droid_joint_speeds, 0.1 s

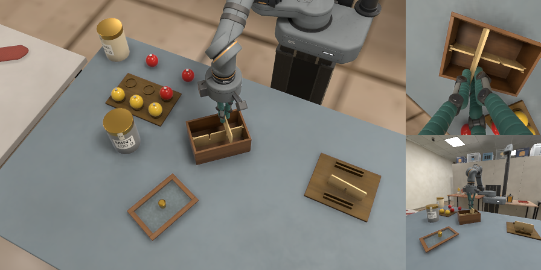R joints 72 -78 37 78 -22 77 62, 533 -110 109, 0 0 -100, 98 20 0, 8. Torso joints 919. Base. Camera 1154 185 1142, -44 -27 -86, -45 89 -5

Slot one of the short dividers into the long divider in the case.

[0.05, -0.06, 0.09, 0.05, 0.06, -0.17, 0.07, 1.00, 0.000, 0.000, 0.000, 0.00]
